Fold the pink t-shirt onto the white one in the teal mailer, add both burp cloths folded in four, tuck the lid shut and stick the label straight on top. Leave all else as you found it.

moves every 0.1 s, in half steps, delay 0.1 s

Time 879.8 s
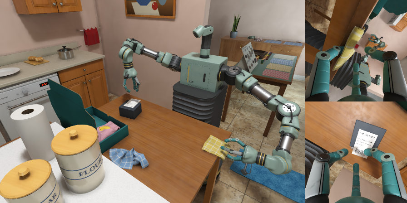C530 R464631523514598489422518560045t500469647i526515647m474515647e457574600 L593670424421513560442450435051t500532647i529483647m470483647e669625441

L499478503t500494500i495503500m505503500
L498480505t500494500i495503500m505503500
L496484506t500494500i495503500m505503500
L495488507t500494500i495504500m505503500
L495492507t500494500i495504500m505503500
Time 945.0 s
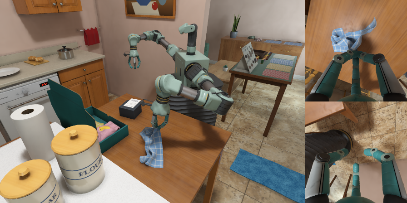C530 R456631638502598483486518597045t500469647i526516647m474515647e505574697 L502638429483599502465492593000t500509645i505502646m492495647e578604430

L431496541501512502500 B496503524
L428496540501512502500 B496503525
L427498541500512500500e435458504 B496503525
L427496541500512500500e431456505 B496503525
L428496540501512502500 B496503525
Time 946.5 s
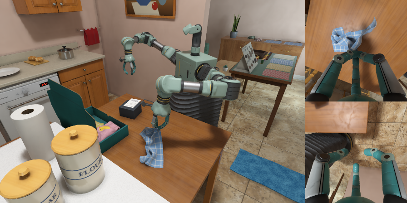C530 R451631603507598484462517591045t500469647i526516647m474515647e483574673 L502638429483598502464492593000t500509645i505502646m492495647e583586430

L456496524498508501500 B498502514
L463498521 B498502512
L469498518501506502500 B498501510
L474498515501504502500 B499501509
L479496513500504500500 B499501507
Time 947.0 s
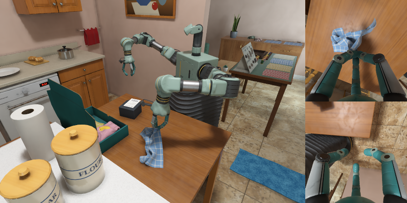C530 R451631596508598484458518589045t500469647i526516647m474515647e480574668 L502638429483598502464492593000t500509645i505502646m492495647e583585432

L483498511 B499501505
L490498507500502500500
L490496507500502500500 B500500501
L487496509500504500500 B500500502
L486496512 B500501503
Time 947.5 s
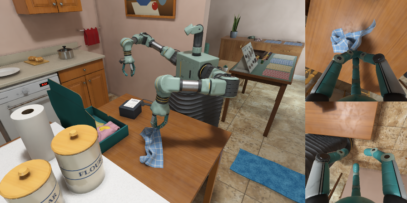C530 R451631594508598484456518588045t500469647i526516647m474515647e479574666 L501638430483598502465492593000t500509645i505502646m492495647e582584432

L486498512500504500500 B500501505
L484498513 B500501507
L481498516501504502500 B500502509
L475496521501506502500 B500503511
L471498523500506500500 B500503512
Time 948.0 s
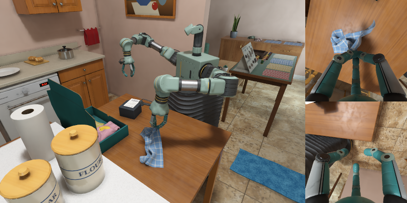C530 R451631591508598484454518587045t500469647i526516647m474515647e477574664 L501638430483599502465492593000t500509645i505502646m492495647e581584432

L466498526500508500500 B501503514
L460498531498508501500 B501503516
L454498534498508501500 B500503518
L452498538500510500500 B500504518
L451496540500510500500 B500504519
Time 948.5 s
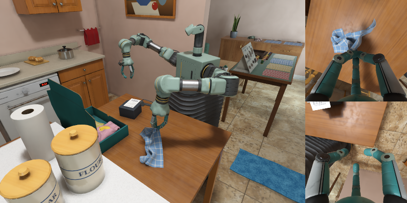C530 R451631582509598485450518584045t500469647i526516647m474515647e473574656 L501638429483599502465492593000t500509645i505502646m492495647e582583433

L446496540501510502500 B500504521
L443498542501510502500 B500505523
L440498546501512502500 B500505523
L438498547500512500500 B500505523
L437498547500512500500 B501505524
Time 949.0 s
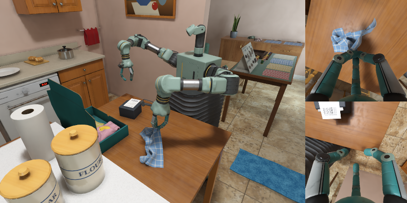C530 R452631570510598486443518580045t500469647i526516647m474515647e468574645 L502638429483598502465492593000t500509645i505502646m492495647e583582434

L436496550498512501500 B501505525
L435498548500512500500 B500505525
L436498550500512500500 B500505524
L436496550501514502500 B500505524
L436496550499514503500 B500505525
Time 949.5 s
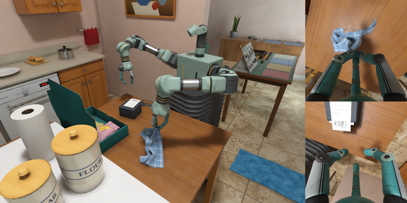C530 R453631555511598487436518575045t500469647i526516647m474515647e463574632 L502638429483599502464492593000t500509645i505502646m492495647e582582436

L437498547499512503500 B500505524
L438498547500512500500 B500505523
L440498546500512500500 B500505523
L442498545500512500500 B501505522
L445498543500510500500 B501504521
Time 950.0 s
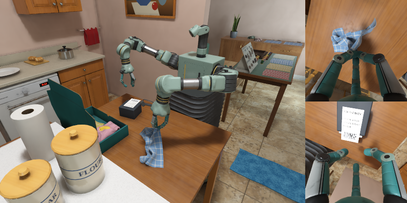C530 R457631542513598488430518569045t500469647i526516647m474515647e459574619 L502638429483599502465492593000t500509645i505502646m492495647e582582439

L448498539500510500500 B500504520
L452498538500510500500 B500504518
L457496535499508503500 B500504517
L460498531499508503500 B500503516
L463498530499508503500 B500503514
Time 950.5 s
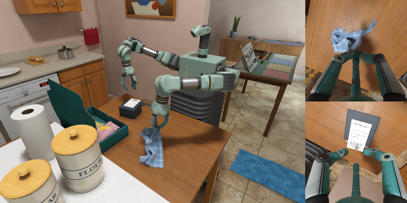C530 R460631531513598489425518564045t500469647i526516647m474515647e457574608 L502638429483599502465492593000t500509645i505502646m492495647e581582442

L467498528500506500500 B500502512
L471496523500506500500 B500502510
L479496520 B500502509
L485496514500504500500 B500502507
L489498510 B500501505
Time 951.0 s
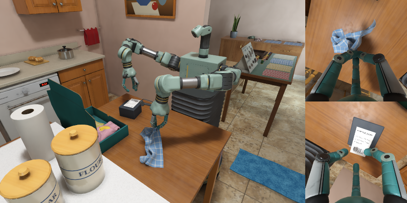C530 R462631525514598489422518560045t500469647i526516647m474515647e456574602 L501638430483598502465492593000t500509645i505502646m492495647e580583445

L495498507
L496498506
hold
hold
hold
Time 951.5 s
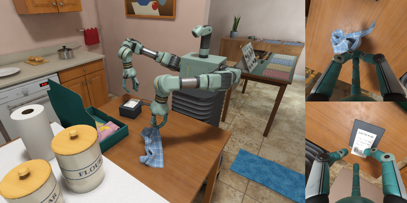C530 R463631523514598489422518560045t500469647i526516647m474515647e456574600 L500638430483599502465492593000t500509645i505502646m492495647e579583446

L504480504501498502500
L507462510501494502500
L507432519500488504500
L510414529501484506500
L512400537501482506500
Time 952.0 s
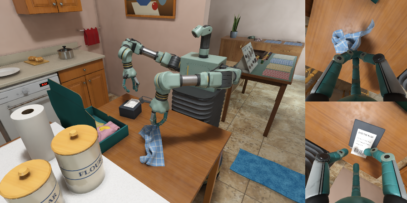C530 R463631523514598489422518560045t500469647i526516647m474515647e456574600 L501633431482598502463491592000t500509645i505502646m492495647e580580447

L514400542501480506500
L514402546501480506500
L515404553502478508500
L517408561504474504500
L520412566507470501500
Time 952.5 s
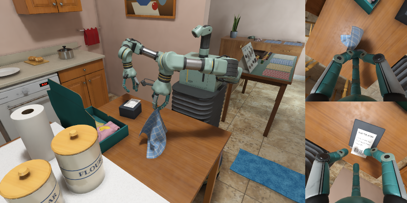C530 R463631523514598489422518560045t500469647i526516647m474515647e456574600 L502613439477597500451489586000t500509645i505502646m492494647e585568449

L522418574508466498500
L522424580508466498500
L522432585507466496500
L523440587507468496500
L521452577507472496500
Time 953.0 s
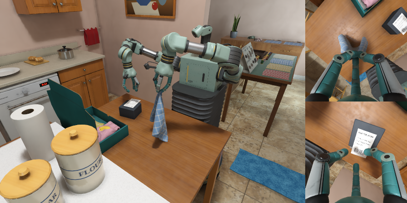C530 R463631523514598489422518560045t500469647i526516647m474515647e456574600 L506597454477597499432485572000t500509645i505502646m493494646e588557454

L520464562505478497500
L514478538
hold
L505494506
hold
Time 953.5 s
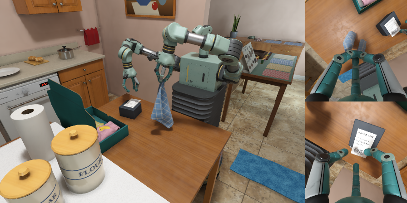C530 R463631523514598489422518560045t500469647i526516647m474515647e456574600 L509590466479598499423484561000t500509645i505502646m493494646e589551458

hold
hold
hold
L504498500
L506498499
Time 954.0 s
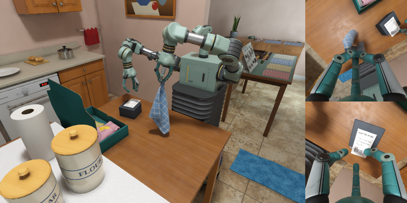C530 R463631523514598489422518560045t500469647i526516647m474515647e456574600 L509590466480598499423484561000t500509645i505502646m493494646e589551458

hold
hold
L504498500
hold
hold
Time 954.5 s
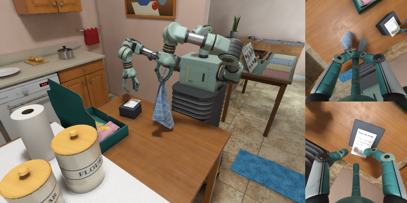C530 R463631523514598489422518560045t500469647i526516647m474515647e456574600 L509590466480598499423484561000t500509645i505502646m493494646e589551458

hold
hold
hold
hold
hold
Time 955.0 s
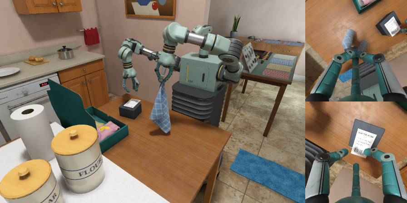C530 R463631523514598489422518560045t500469647i526516647m474515647e456574600 L509590466480598499423484561000t500509645i505502646m493494646e589551458

hold
hold
hold
hold
hold
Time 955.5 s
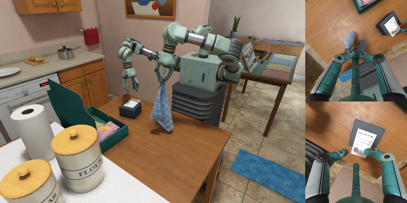C530 R463631523514598489422518560045t500469647i526516647m474515647e456574600 L509590466480598499423484561000t500509645i505502646m493494646e589551458

hold
hold
hold
hold
hold
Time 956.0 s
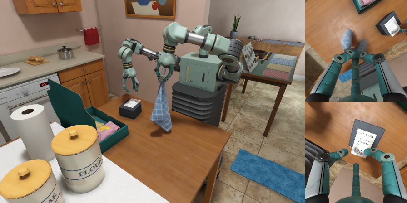C530 R463631523514598489422518560045t500469647i526516647m474515647e456574600 L509590466480598499423484561000t500509645i505502646m493494646e589551458

hold
hold
hold
hold
hold
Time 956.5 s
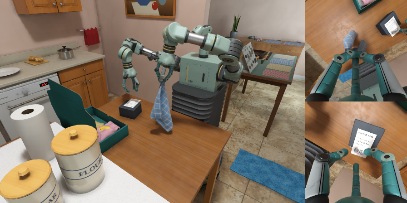C530 R463631523514598489422518560045t500469647i526516647m474515647e456574600 L509590466480598499423484561000t500509645i505502646m493494646e589551458

hold
hold
hold
hold
hold
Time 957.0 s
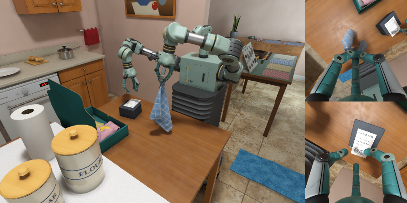C530 R463631523514598489422518560045t500469647i526516647m474515647e456574600 L509590466480598499423484561000t500509645i505502646m493494646e589551458

hold
hold
hold
hold
hold
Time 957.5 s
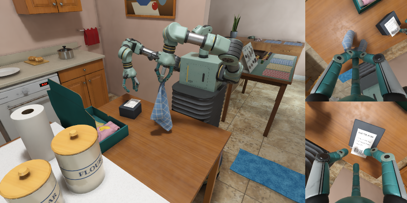C530 R463631523514598489422518560045t500469647i526516647m474515647e456574600 L509590466480598499423484561000t500509645i505502646m493494646e589551458

hold
hold
hold
hold
hold
